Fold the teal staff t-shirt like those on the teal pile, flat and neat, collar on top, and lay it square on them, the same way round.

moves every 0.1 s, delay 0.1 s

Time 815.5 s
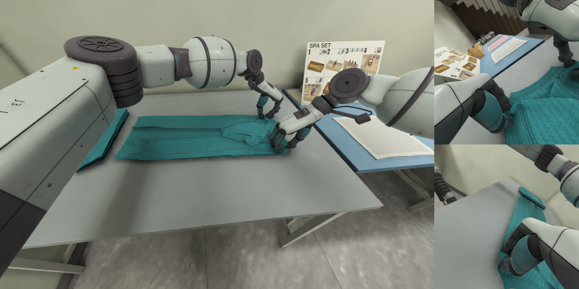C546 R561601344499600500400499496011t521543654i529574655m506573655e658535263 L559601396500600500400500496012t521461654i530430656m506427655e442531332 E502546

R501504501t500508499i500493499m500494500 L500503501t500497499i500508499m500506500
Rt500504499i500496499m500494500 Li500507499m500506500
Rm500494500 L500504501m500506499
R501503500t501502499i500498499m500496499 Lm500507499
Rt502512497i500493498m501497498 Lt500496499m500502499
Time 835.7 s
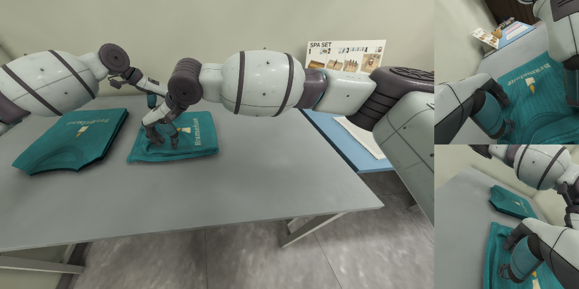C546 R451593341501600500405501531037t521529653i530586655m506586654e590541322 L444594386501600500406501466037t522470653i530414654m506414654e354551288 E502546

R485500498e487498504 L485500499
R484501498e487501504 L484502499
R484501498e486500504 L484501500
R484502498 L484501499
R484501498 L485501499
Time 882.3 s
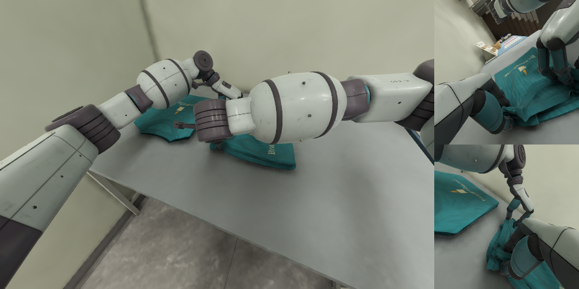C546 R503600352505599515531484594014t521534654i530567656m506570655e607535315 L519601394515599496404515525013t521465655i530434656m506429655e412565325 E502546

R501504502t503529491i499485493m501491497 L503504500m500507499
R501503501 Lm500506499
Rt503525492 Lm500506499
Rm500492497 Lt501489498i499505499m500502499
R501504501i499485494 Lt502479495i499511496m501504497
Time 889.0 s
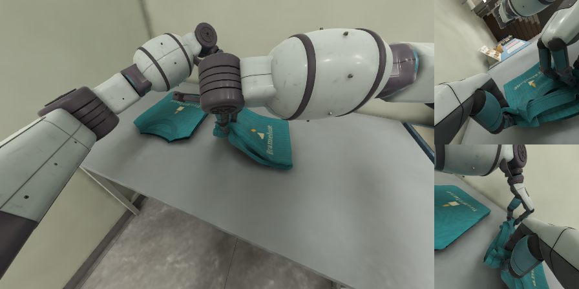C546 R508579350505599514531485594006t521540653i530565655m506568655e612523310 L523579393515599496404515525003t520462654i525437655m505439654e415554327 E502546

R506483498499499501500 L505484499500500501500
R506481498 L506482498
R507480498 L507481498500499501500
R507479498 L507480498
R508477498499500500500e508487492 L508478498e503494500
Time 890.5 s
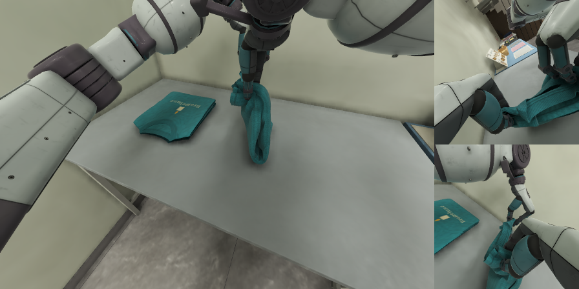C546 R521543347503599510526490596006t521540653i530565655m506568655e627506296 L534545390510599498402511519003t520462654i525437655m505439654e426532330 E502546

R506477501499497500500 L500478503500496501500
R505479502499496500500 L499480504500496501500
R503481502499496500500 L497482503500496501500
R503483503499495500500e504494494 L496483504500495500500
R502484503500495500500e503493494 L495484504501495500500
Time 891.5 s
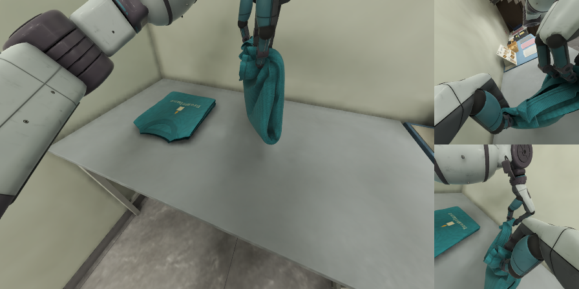C546 R525525349501600507513492599006t522540653i530565655m506568655e630502291 L531528394508600500400508506003t519462654i525437655m505439654e426522330 E502546

R500491502500497500500 L496492502
R500492502500497500500 L497492502500497501500e498491498
R501493502500497500500 L497493502e498492498
R501495501 L498495501e499495499
Le500499500
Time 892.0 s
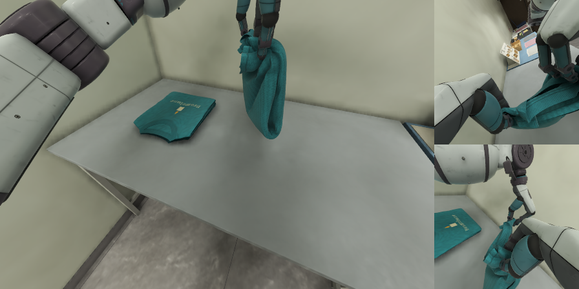C546 R525521350501600508508492599006t522540653i530565655m506568655e630502291 L530525395508600500400508502003t519462654i525437655m505439654e426519329 E502546

L500500501
hold
hold
hold
hold
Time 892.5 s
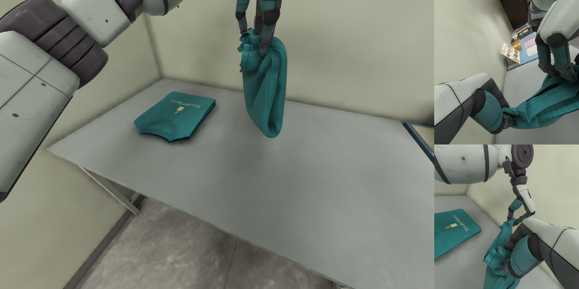C546 R525521350501600508508492599006t522540653i530565655m506568655e630501291 L530524395508600500400508502003t519462654i525437655m505439654e426519329 E502546

L500500500500499500500
hold
hold
hold
hold
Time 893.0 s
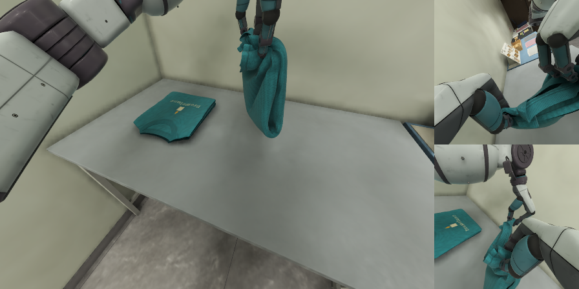C546 R525521350501600508508492599006t522540653i530565655m506568655e630501291 L530524395508600500400508501003t519462654i525437655m505439654e425519329 E502546

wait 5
R499498502499498500500 L497498502500498500500
R498497504499496500500 L494497504500496500500
R497497505499495501500 L491496505500495500500
R497497505500495500500 L490497506500495501500
R498497506500495500500 L489497506500495501500
R498496507500495500500 L489497506501495501500
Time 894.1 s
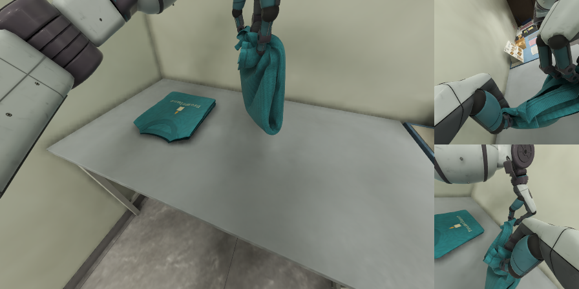C546 R524520352500600507501493600006t522540653i530565655m506568655e630502291 L526523397507600500400507494003t519462654i525437655m505439654e423518328 E502546

R498496507499494500500 L487496507501494500500t505470491
R497496508500493500500 L486496508500493500500
R496496509500492501500 L485496508500493501500
R496495511500492501500e499501501 L484495509500492501500m502508496
R496495512499492500500 L483494510500491501500t506470490e489492496
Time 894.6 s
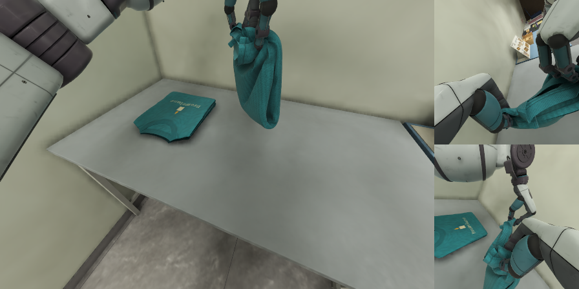C546 R522518356499600506489494599006t523540653i530565655m506567655e630504292 L519521401506600501402506483003t518462654i525437655m505439654e418517327 E502546

R495495513499491500500 L480495511500491500500e486492495
R493495515499490500500 L478495512500490500500
R493496518499489500500 L475496514500489501500
R492495521500489500500 L475495516500489501500
R491495522500488500500 L474495517500488501500
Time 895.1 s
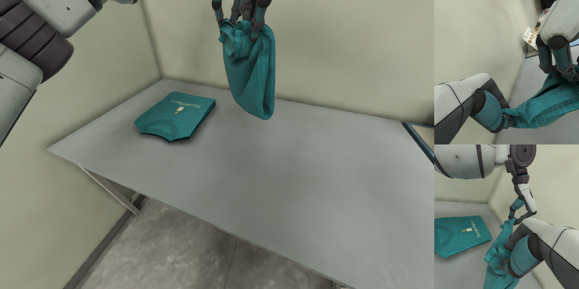C546 R519515364498600504472496596006t524540653i530565655m506567655e627505296 L508519408505600502406505466003t518462654i525437655m506439654e412514325 E502546

R489495524500487500500 L471496518500487501500
R488496527499487500500 L469495519500487501500
R486497530499487500500e481502515 L467497520500487501500e489492495
R486498531499487500500 L466498521500487501500e490490495
R485498532500487500500 L466498522500487501500
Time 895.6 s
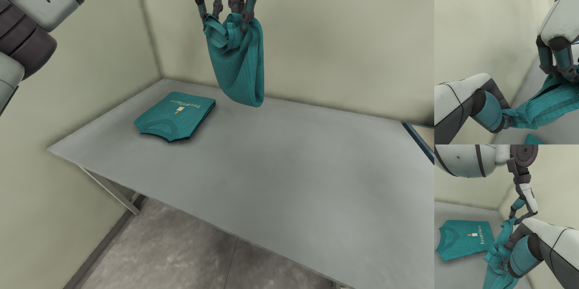C546 R513513378498600502451498587006t524540653i530566655m506567654e617507303 L492517418503600502416503446003t517462654i526437655m506439654e406510322 E502546

R484499532500487500500 L466499521499487501500
R483500533500487500500e473502517 L467499521500487501500
R483501532500488499500e471500516 L467501520500487501500
R483501530500489499500e469500516 L469501519500488501500
R483503529500489500500e468502516 L470504517500489501500
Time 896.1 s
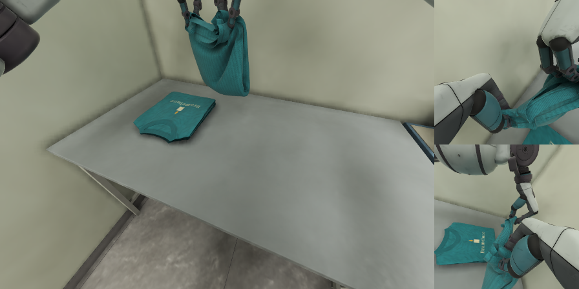C546 R505513394499600500433499574006t525540653i530566655m506567654e602509313 L475517428501600501431502428003t517462654i526437655m506439654e404508321 E502546

R484502528501490500500 L473502517500490501500
R486503526501491500500 L474504515500490501500
R486503523501491500500 L478502513500491501500
R487503522500492500500 L478503512500491501500
R487503520500493499500 L481504511500492500500
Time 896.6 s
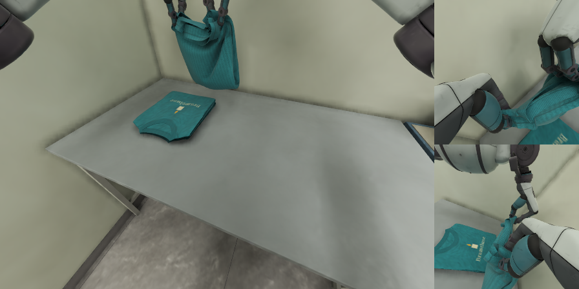C546 R497514408499600499421499561006t525540653i530566655m506567654e586509319 L462518436500600500444500417003t516462654i526438655m506439654e403507320 E502546

R488503519501493499500 L481504510500493500500
R489503517501494499500 L483504509500494501500
R490503515501495500500 L485503508500494501500e499495498
R491503513500495500500 L487502507501495501500e498497499
R492502512500495500500 L487501506501495501500e498499499
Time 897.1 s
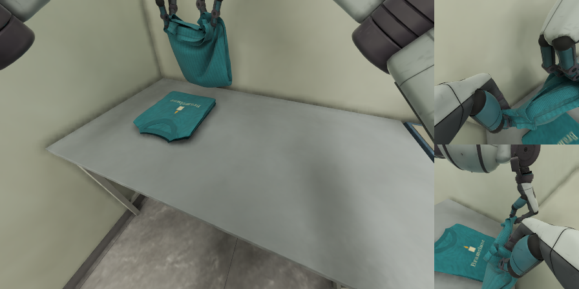C546 R491516417499600499415500552006t525540653i530566655m506567654e572508323 L453520441500600500454500411003t516462654i526438654m506439654e403507320 E502546

R492502512501496499500 L489503506500496500500e500500499
R492503512501496499500 L489504506500496500500e500499500
R493502511501496500500 L490502505500496500500
R494501509500497500500 L491501504500496500500
R497500505500498500500 L494500502
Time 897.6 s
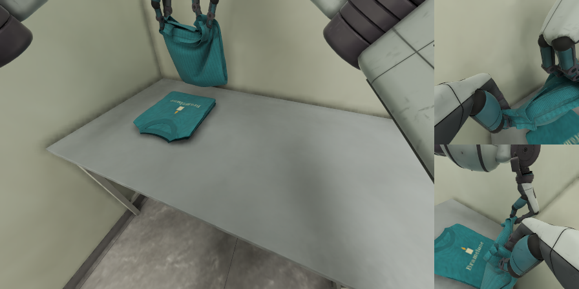C546 R487518423499600499411500545006t526540653i530566655m506567654e559507324 L447521444500600500461500408003t516461654i526438654m506439655e403507320 E502546

L498500501
hold
hold
hold
hold
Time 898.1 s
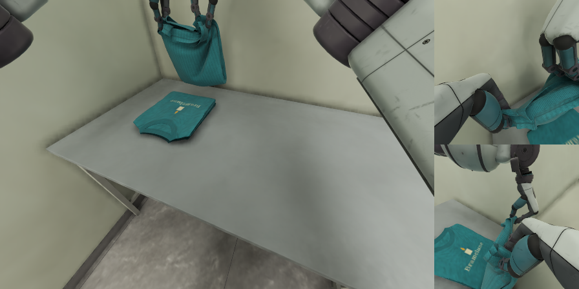C546 R487518424499600499410500544006t526540653i530566655m506567654e558507324 L446522445500600500462500408003t516461654i526438654m506439655e403507320 E502546

hold
hold
hold
hold
hold
hold
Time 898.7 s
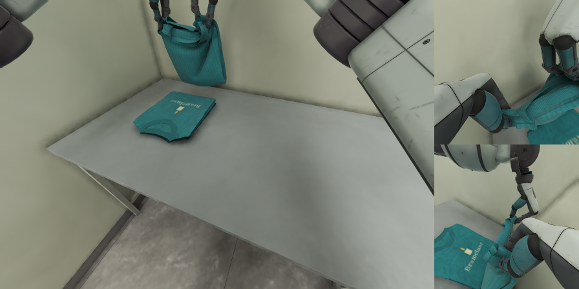C546 R487518424499600499410500544006t526540653i530566655m506567654e558507324 L446522445500600500462500408003t516461654i526438654m506439655e403507320 E502546

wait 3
R498501499501500499500 L499500500
R496502499 L498501501499500501500
R495504500 L497503501
R495506500500499499500 L496504501
R495508501 L493505500
R493509500 L492505500
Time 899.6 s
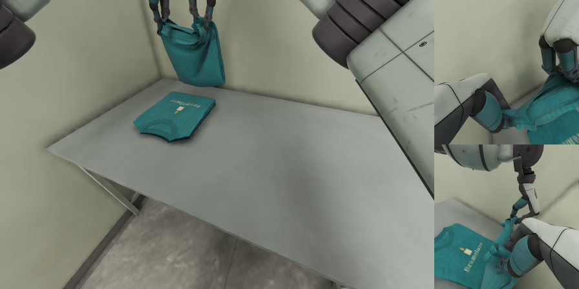C546 R485520424501600500410500544006t526540653i530566655m506566654e558507324 L445523445499600499462499408003t516462654i526438654m506439655e403507321 E502546

R493511500 L492506499
R493512500 L493507499
R494513500 L493508499
R493513500500499500500 L492509499500499500500
R494512499e503505501 L493508499
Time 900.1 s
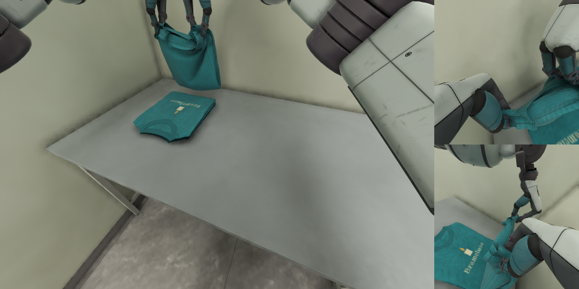C546 R481526424501600500410501544006t526540653i530566655m506566654e557512325 L441526445499600499462499408003t516461654i526438654m506439655e399510319 E502546

R494511499e503504500 L494507499
R497509499 L496505498
R498508499 L496505498
R498506499 L497504499
R497506499 L498504500
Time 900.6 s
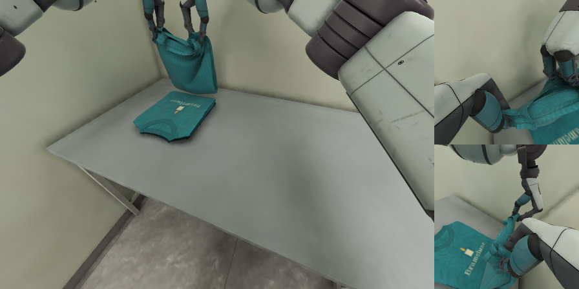C546 R479531423501600500410501543006t526540653i530566655m506566654e558514325 L438530444499600499462499407003t516461654i526438654m506439655e396512318 E502546

L499502500
hold
hold
hold
hold
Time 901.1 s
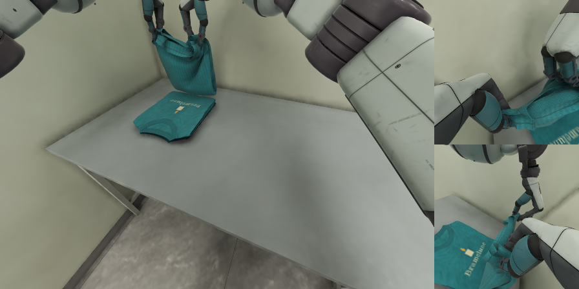C546 R478532423501600500410501543006t526540653i530566655m506566654e558514326 L438530444499600499462499407003t516461654i526438654m506439655e396512318 E502546

hold
hold
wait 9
R501502500500499500500 L500502499501499500500
R501505500500499501500 L500505499
R500506500 L499506499500499499500
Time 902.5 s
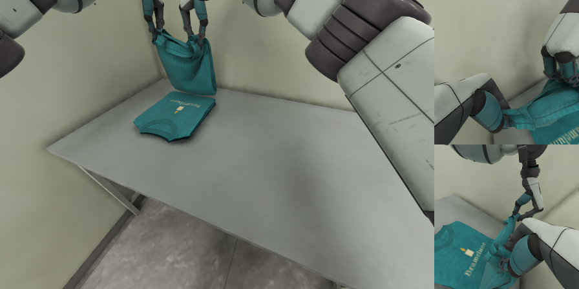C546 R478532423501600500410501543006t526540653i530566655m506566654e559515326 L438531444499600500463500407003t516461654i526438654m506439655e394513318 E502546

R499506499 L499506499
R499506499 L499505499
R499507498500499500500 L499506498
R499507498 L499506498
R499508498 L499507498
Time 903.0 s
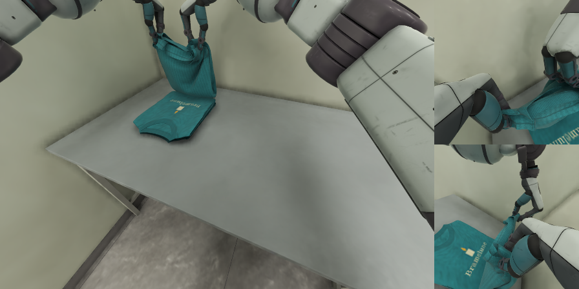C546 R478536423500600500409500542005t526540653i530566655m506566654e561518326 L438534443500600500463500407003t516461654i526438654m506439655e392515317 E502546

R499508498 L499508498
R499509497 L498509497500499500500e492502496
R498510496 L497510495
R497511494 L497509493
R496513492 L496512491
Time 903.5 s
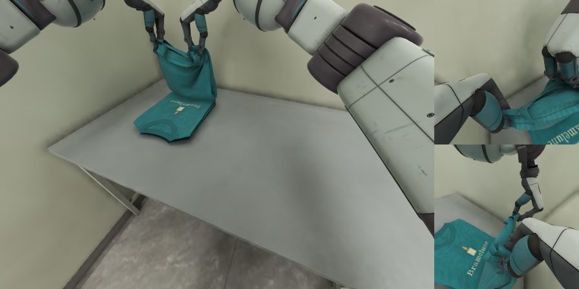C546 R477542422500600500409500542005t526540653i530566655m506566654e564522327 L437540442500600500464500407003t516461654i526438654m506439655e388519316 E502546

R496512491500499500500 L495512491
R496512488 L495513488
R495513485 L494514485500499500500
R493513482 L493514482
R492514480500499501500 L492514480
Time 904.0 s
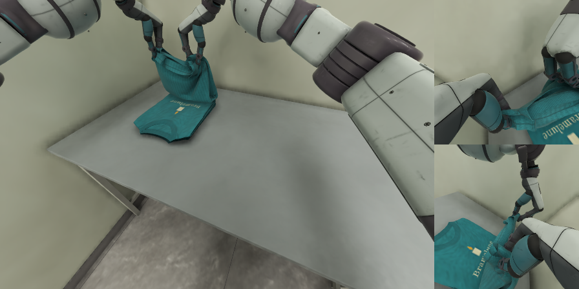C546 R475548416500600500409500541005t526540653i530566655m506566654e570528326 L434546436500600500465500406003t516461654i526438654m506439655e378523310 E502546

R492515479i499483493e518510498 L491516478501500499500e474508480
R493516478 L491518477
R492516476500500501500 L491519475
R491518475 L491519474500500499500
R491520475500500502500 L491520475501500499500
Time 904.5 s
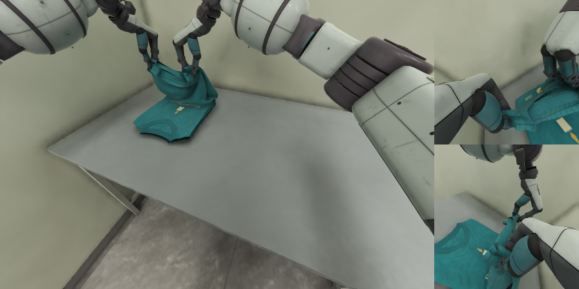C546 R470556404499600501409498541005t526541653i528566655m506566654e579533325 L430555424500600502465502406003t516461654i526438654m506439655e364528300 E502546

R491520476 L492520476
R492519477e515511495 L492520477
R493519478500499501500e511509497 L493519478501500499500
R495518480 L493519480
R495518482500500501500 L494518482e485505482
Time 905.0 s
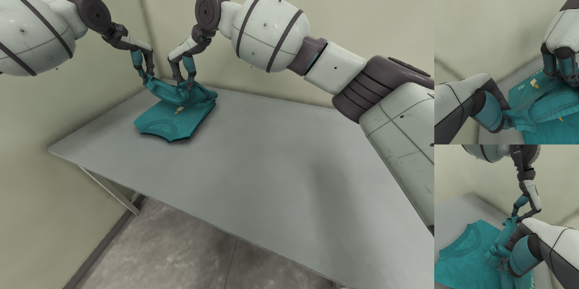C546 R466566392497600502409496540005t526541653i528567655m506566654e586539323 L426565412501600504465505407003t516461654i526438654m506439655e354534289 E502546

R495516485 L495517485500500500500
R496515487500500502500 L495516487
R496513488 L496515489501500499500
R497513490 L497513490
R497511491 L498511491
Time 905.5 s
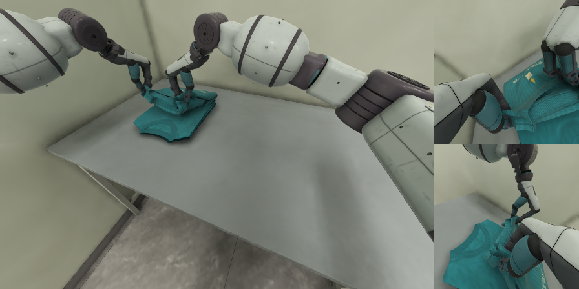C546 R464573385494600503409494541005t526541653i528567655m506566654e589545322 L423574405502600506465506407003t516461654i526438654m506439655e348536282 E502546

R498510492 L497510492
R498509493500500501500 L498510493
R499509494 L498509493
R499508494 L498508494501500499500
R499507494e503501499 L498507495
